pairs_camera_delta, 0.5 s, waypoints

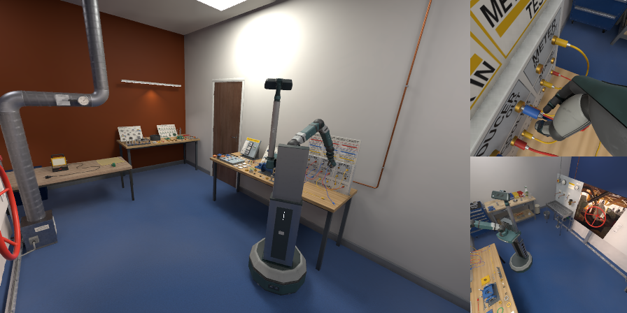R 1025 108 2132, -6 50 86, 53 75 -40, 8, tips 16 30 124, 15 64 126, 7 44 67. Base. Camera 1711, 5 -96 -28

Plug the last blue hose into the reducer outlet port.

position x=+0 y=+0 z=+0 rotation rx=+0.2 ry=+0.4 rz=+0.5 grip=-8 thumb thumb_x=-1 thumb_y=+6 thumb_z=+1 index index_x=+1 index_y=-7 index_z=+0 middle middle_x=-1 middle_y=+0 middle_z=+7 | base forward=+0 left=+0 turn_left=+0.0
